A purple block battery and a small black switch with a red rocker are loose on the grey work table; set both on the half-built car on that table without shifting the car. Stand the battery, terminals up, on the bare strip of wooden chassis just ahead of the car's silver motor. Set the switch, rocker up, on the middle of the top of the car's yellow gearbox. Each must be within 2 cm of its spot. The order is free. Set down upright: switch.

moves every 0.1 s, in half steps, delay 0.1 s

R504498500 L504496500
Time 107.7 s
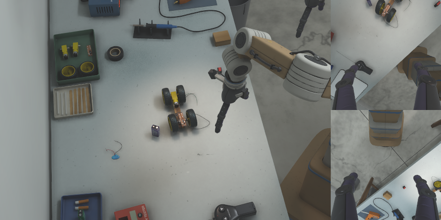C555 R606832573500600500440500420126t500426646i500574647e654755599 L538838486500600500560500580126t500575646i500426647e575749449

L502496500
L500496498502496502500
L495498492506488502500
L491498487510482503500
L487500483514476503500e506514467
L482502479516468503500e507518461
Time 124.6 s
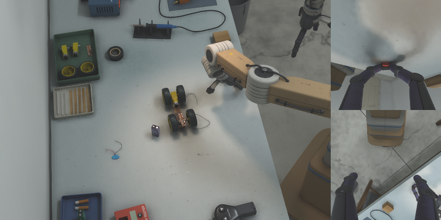C555 R606857573500600500440500420126t500426646i500574647e651782601 L549899560537586534433499574014t500515646i500485646e561820498

L502480498t500487495i500519492
L500466498498502504500t500489496i500516494
L500464498497508514500t500493498i500510497
L502470498494514527500t500495498i500508497
L502478498492516533500i500509497
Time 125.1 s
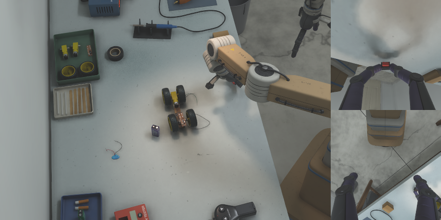C555 R606857573500600500440500420126t500426646i500574647e651782601 L547894560532589532436496577014t500515646i500484646e560816497

L500480498493518535500t500494498
L498484498492518533500
L498486498492518533500
L498488496493516535500
L494486496493516535500
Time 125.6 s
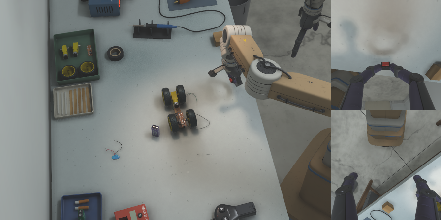C555 R606857573500600500440500420126t500426646i500574647e651782601 L546891559510597523451485586014t500515646i500484646e560809494

L494490496492518533500
L494492496492518533500
L494494496493516535500
L492494497493516535500
L492496497493516535500
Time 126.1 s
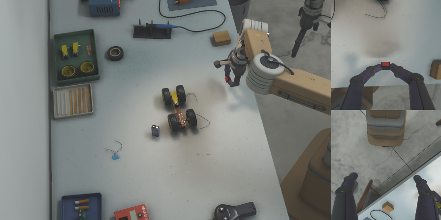C555 R606857573500600500440500420126t500426646i500574647e651782601 L542889558482597517471478593014t500515646i500484646e561805495

L492498495492516533500
L492498495493518535500
L492498495493518535500
L494498496493516535500
L494500494493516535500
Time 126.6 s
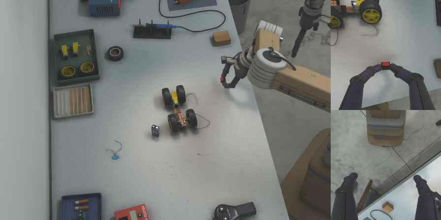C555 R606857573500600500440500420126t500426646i500574647e651782601 L538889557453587516496479598014t500515646i500484646e562803499

L492500495492518533500i500510497
L492500495492518533500i500509497
L492502497493516535500
L492502495493516535500
L492502495493516535500i500510497e515518535
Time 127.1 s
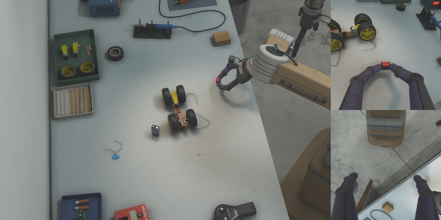C555 R606857573500600500440500420126t500426646i500574647e651782601 L535889556433571520515486598014t500515646i500484646e564805505

L492504495493516535500
L490504495494516531500i500509497
L487506493494512525500t500493497i500510496
L492504495497506514500t500494498i500509497
hold
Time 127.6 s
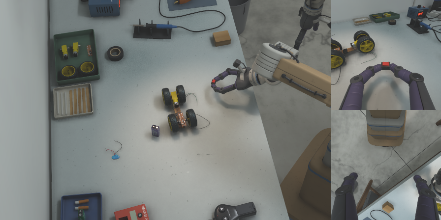C555 R606857573500600500440500420126t500426646i500574647e651782601 L531891554418551527531500595014t500515646i500485646e567811511

hold
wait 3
L504498500
hold
hold
hold
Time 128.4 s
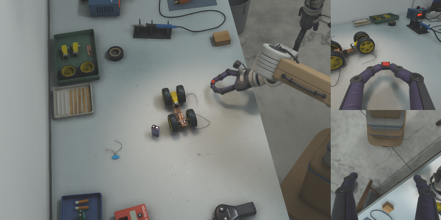C555 R606857573500600500440500420126t500426646i500574647e651782601 L530891554418550528532500595014t500516646i500485647e568812512

L502512500
L502530500
L504532500
L504526500e502528498
L504520500e495526490
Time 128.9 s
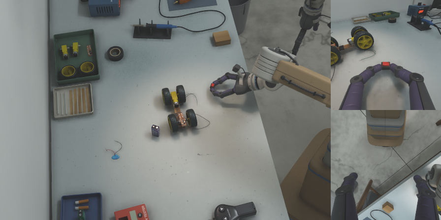C555 R606857573500600500440500420126t500426646i500574647e651782601 L530896554418550527531500595014t500516646i500485647e568816512

L504512500e495520490
Le498510494
hold
hold
hold
Lt500495498i500506498
